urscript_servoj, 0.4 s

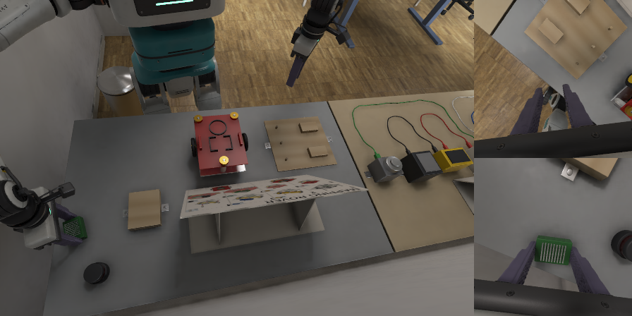R joints 91 49 -113 61 -78 71 94, 552 -437 23, 1 0 -100, 100 9 1, 63. L joints 107 78 -94 127 100 -98 -93, 340 331 183, 0 0 -100, 62 -78 0, 38. Torso joints 352. Base. Camera 813 -123 736, -40 25 -88, 37 93 10
servoj([1.5931, 0.8611, -1.9715, 1.0598, -1.3606, 1.2402, 1.6395]) # right
rq_move(129) # right
servoj([1.8633, 1.3646, -1.6468, 2.2105, 1.7416, -1.7064, -1.6152]) # left
rq_move(179) # left
set_torso([0.352])
set_base([0.000, 0.000, 0.0000])

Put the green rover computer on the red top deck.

servoj([1.6911, 0.8853, -1.9595, 1.2212, -1.3928, 1.3150, 1.6853]) # right
rq_move(148) # right
servoj([1.8628, 1.3651, -1.6472, 2.2099, 1.7411, -1.7058, -1.6165]) # left
set_base([0.000, 0.000, 0.0004])
